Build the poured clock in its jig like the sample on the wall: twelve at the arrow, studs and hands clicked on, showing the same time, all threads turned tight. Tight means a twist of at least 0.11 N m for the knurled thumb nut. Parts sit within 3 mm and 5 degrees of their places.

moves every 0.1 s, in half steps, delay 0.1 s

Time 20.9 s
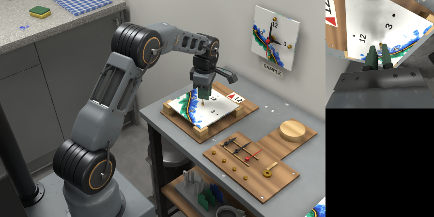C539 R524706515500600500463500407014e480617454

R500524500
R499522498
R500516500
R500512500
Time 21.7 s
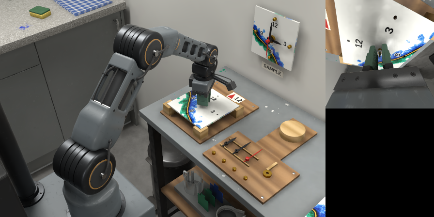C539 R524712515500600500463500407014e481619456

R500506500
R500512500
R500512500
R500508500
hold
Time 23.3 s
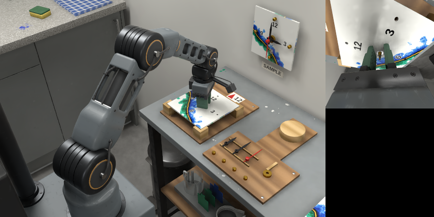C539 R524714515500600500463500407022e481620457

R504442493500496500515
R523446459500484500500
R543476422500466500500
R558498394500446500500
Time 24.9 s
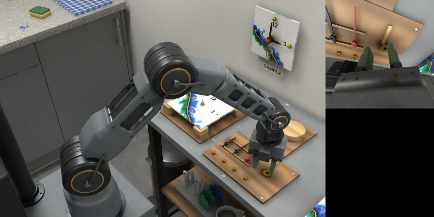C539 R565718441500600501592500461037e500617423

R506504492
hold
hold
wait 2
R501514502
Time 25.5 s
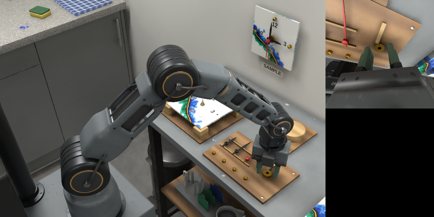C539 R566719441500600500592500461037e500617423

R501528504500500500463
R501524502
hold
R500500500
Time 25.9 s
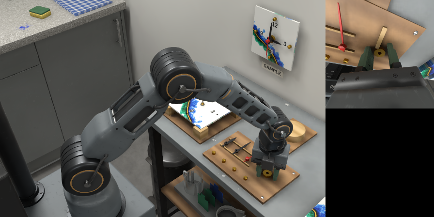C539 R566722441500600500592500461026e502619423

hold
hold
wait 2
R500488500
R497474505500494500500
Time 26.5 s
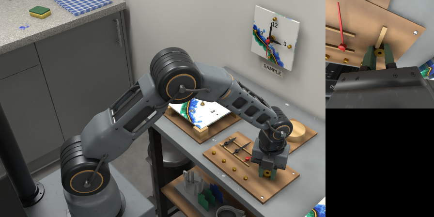C539 R566722441500600500592500461022e502619423

R480464536500472500500
R462462572500446500500
R449466593498418501500
R446470596498398501500
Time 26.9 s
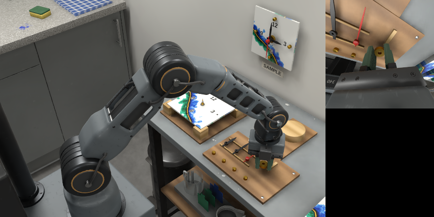C539 R560715451501600500599499487022e496614428

R445474594501392502500
R446476596501390502500
R445476599500388500500
R445478601500388500500
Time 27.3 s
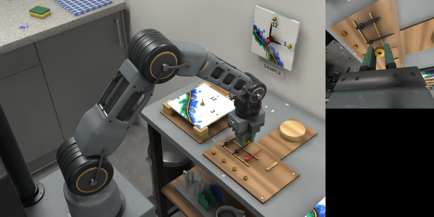C539 R549710470500600500580500560022e489611436

R446480598500388500500
R446482598501388502500
R446484596501390502500
R446486598500388500500
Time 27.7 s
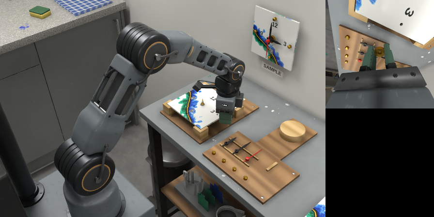C539 R537706491500600500512500599022e483612444

R446490598502392499500
R448494591500402500500
R460500573500434500500
R469506556500464500500
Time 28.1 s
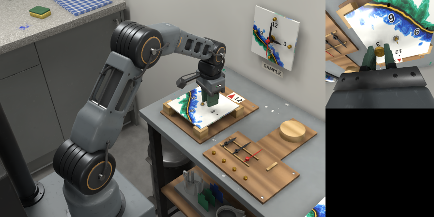C539 R525704512500600499440501580022e479615452

R484506530502486501500
hold
hold
hold
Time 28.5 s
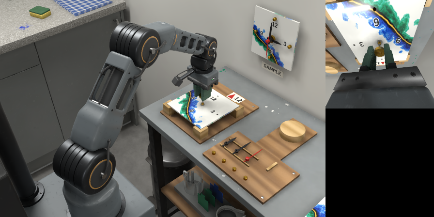C539 R523705515500600500435500576022e479616454

R500512500
R500522500
R500528500
R500522500
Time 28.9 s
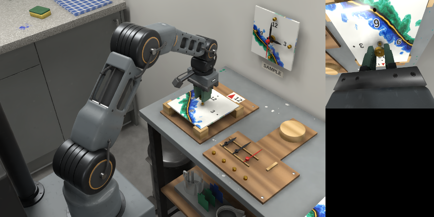C539 R523709515500600500435500576022e480618455

R500518500
R500512500
hold
hold
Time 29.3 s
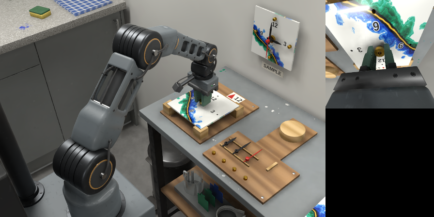C539 R523711515500600500435500576022e480619456

R500500500
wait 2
R500502500
R500504500500508500500
R500504500500546500500
R500502500500588500500
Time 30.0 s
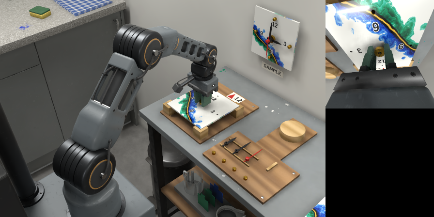C539 R523712516500600500439500579022e480619456

R500502500500610500500
R500502500500616500500
R500502500500618500500
R500502500500616500500
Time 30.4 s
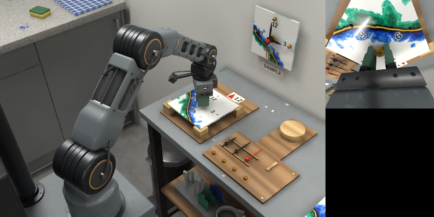C539 R523712516500600500512500599022e480619456

R499502498500616500500
R499502498500616500500
R500502500502616499500
R500502500502616499500
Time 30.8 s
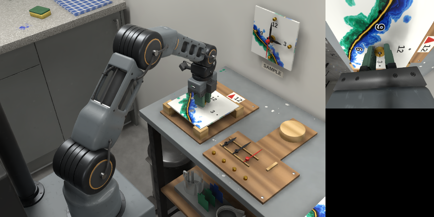C539 R523712516500600500581500558022e480619456

R500502500502616501500
R500502500501616502500
R500502500500618500500
R500502500500618500500
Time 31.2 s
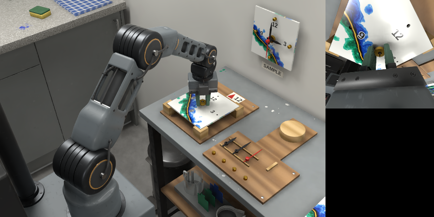C539 R523712516500600500598500479022e480619456

R500502500501616502500
R500502500501616502500
R500502500502616499500
R500502500502616499500
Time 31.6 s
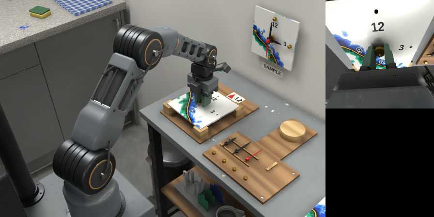C539 R523712515500600500541500409022e480619456

R500500500502616501500
R500502500501618502500
R500502500501618502500
R500500500502618499500
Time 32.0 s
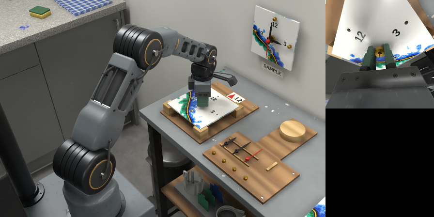C539 R523712515500600500460500408022e481619456

R500502500502614499500
R498502501500614500500
R500502500500616500500
R500502500502618499500
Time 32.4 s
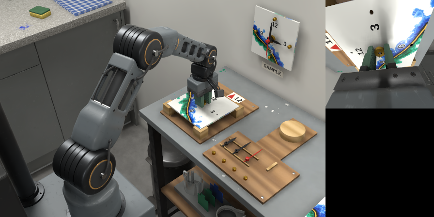C539 R523712515500600499409500458022e480619456

R500502500502616499500
R500502500500608500510
R500500500500572500509
R500500500500524500500
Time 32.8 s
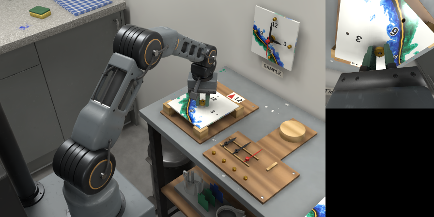C539 R523712515500600500406500534022e480619456

R500500500500458500500
R500500500500406500500
R500500500500380500500
R500500500500376500500
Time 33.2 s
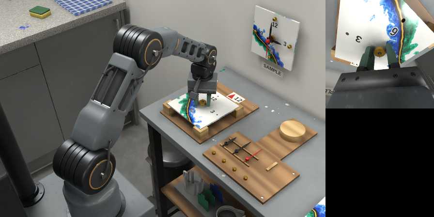C539 R523712515500600500400500497031e480619456

R500500500500374500500
R500500500500374500500
R500500500500374500500
R500500500500376500500
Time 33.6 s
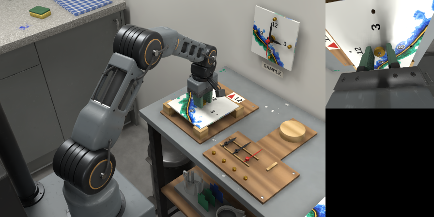C539 R523712515500600500449500414031e480619456

R500500500499376498500
R500500500499376498500
R500498500500376500500
R500500500498374501500
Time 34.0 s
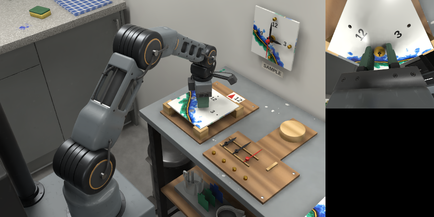C539 R523712515500600500535500406031e480619456

R502500499500374500500
R500500500500374500500
R500500500500376500500
R500500500499374498500
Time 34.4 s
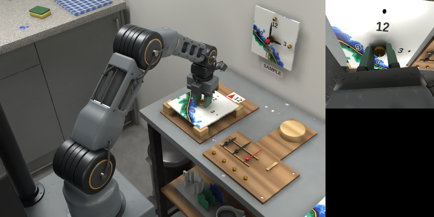C539 R523712515500600500595500468031e481619456

R500500500499374498500
R500500500499374498500
R500500500498374501500
R500500500498376501500
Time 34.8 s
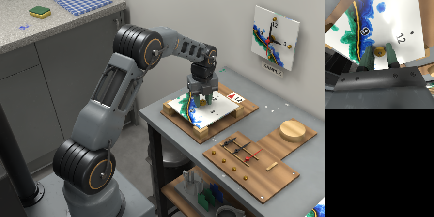C539 R523712515500600500584500554031e480619456

R500500500500376500500
R500500500500376500500
R500500500500376500500
R500500500499374498500
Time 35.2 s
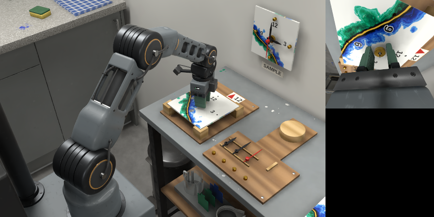C539 R523712516500600500511500599031e481619456

R500500500499376498500
R500498500500384500487
R500500500500422500500
R502500499500468500500
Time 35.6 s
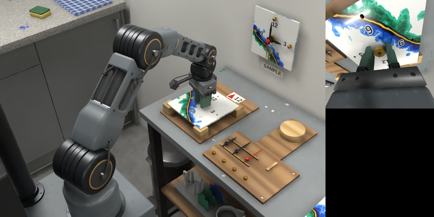C539 R523712516500600500442500581031e480619456

hold
hold
R500500500500500500500
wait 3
R500500500500550500500
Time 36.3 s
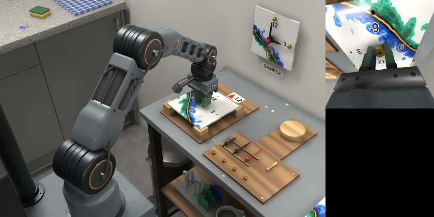C539 R523712515500600500436500577024e480619456

R500500500500600500500
R500500500500624500500
R500500500500622500500
R500500500502626499500
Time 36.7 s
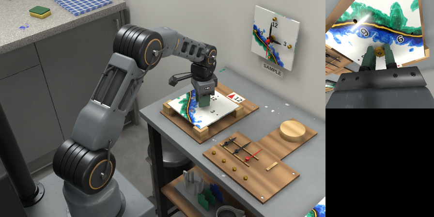C539 R523712516500600500498500600024e480619456

R500500500502624499500
R500500500502626501500
R500500500501624502500
R500500500501624502500
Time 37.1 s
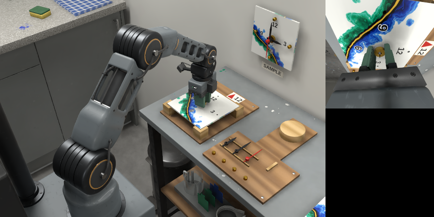C539 R523712516500600500576500565024e481619456

R500500500500626500500
R499500498500626500500
R499500498500626500500
R500500500500624500500
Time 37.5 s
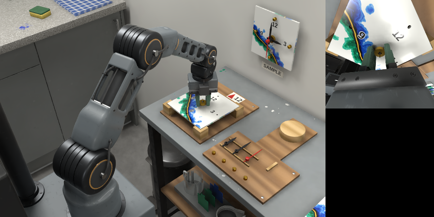C539 R523712516500600500595500470024e480619456

R500500500500624500500
R500500500502626501500
R500500500502624501500
R500500500500626500500
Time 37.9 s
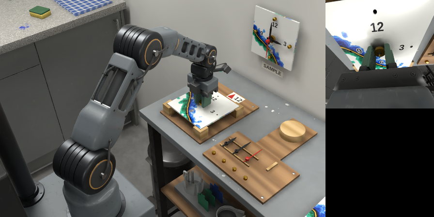C539 R523712515500600500537500407024e481619456

R500500500500626500500
R500500500502624499500
R500500500502624499500
R500500500501626502500
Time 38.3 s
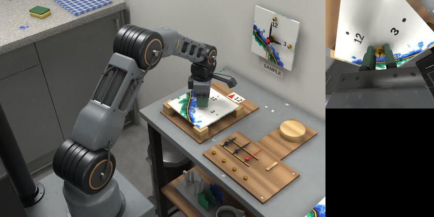C539 R523713515500600500461500408024e480619456

R500500500501624502500
R500500500500624500500
R500500500500624500500
R500500500502626499500
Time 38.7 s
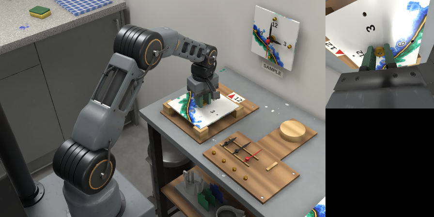C539 R523713515500600500404500472023e481619456

R500500500502618499510
R500500500500580500509
R500500500500526500500
R500500500500458500500
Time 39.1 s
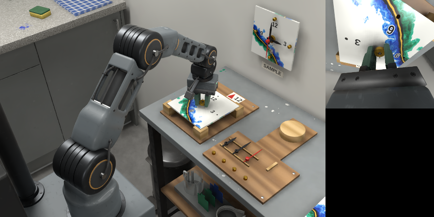C539 R523713515500600500408500538027e481619456

R500500500500406500500
R500500500500382500500
R500500500500376500500
R500500500499374498500
